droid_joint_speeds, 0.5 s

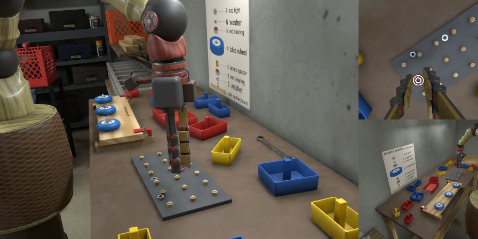R joints 60 35 22 63 0 59 -26, 389 -632 94, 0 -1 -100, 56 83 -1, 20. Torso joints 207. Base. Camera 176 -1215 387, 34 89 -31, 92 -38 -7

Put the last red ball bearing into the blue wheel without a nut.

[-0.15, -0.53, 0.17, 0.52, 0.01, -0.15, 0.18, 0.89, 0.000, 0.000, 0.000, 0.000]
